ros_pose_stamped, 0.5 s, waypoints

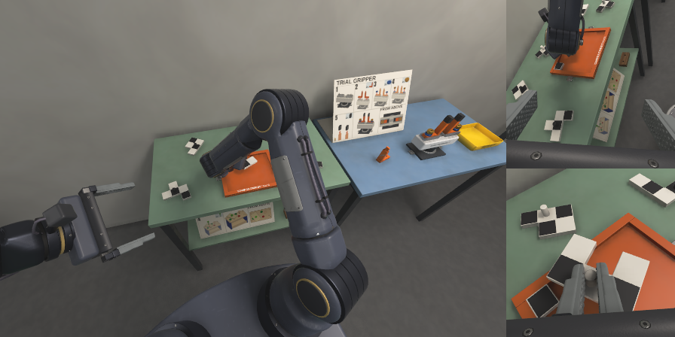R 594 -212 884, 53 -57 -63, -73 -68 0, 12. L 334 115 1115, 36 -72 -59, -90 -9 -43, 110. Camera 42 -30 1527, 57 -25 -78, -40 -92 0
right_pose: {position: {x: 0.5941, y: -0.2123, z: 0.8836}, orientation: {x: 0.828, y: -0.358, z: 0.395, w: 0.174}}
right_gripper: {position: 0.0117}
left_pose: {position: {x: 0.3335, y: 0.1146, z: 1.1152}, orientation: {x: 0.598, y: -0.662, z: 0.435, w: 0.123}}
left_gripper: {position: 0.1100}

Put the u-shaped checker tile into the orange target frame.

right_pose: {position: {x: 0.5502, y: -0.1535, z: 0.8755}, orientation: {x: 0.753, y: -0.498, z: 0.357, w: 0.240}}
right_gripper: {position: 0.0000}
left_pose: {position: {x: 0.3334, y: 0.1148, z: 1.1153}, orientation: {x: 0.597, y: -0.662, z: 0.436, w: 0.123}}
